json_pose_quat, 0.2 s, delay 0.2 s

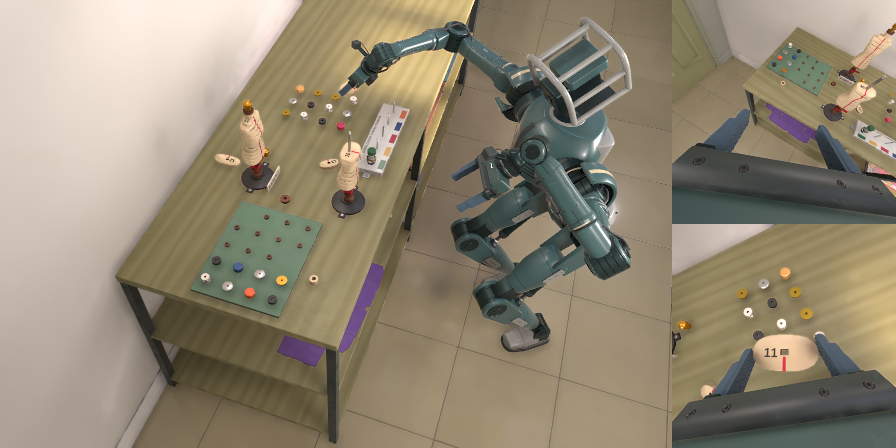R 559 -473 164, 42 -39 -82, -68 -73 0, 84. L 433 258 397, 72 -13 -68, -17 -98 0, 91. Base. Camera 922 1238 1585, -11 -61 -78, -98 18 0
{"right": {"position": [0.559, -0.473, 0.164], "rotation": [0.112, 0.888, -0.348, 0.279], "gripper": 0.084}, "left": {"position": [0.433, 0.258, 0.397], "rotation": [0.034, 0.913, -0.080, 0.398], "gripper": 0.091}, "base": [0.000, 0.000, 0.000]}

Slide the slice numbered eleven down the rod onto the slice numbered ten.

{"right": {"position": [0.582, -0.387, 0.223], "rotation": [0.100, 0.901, -0.312, 0.283], "gripper": 0.074}}
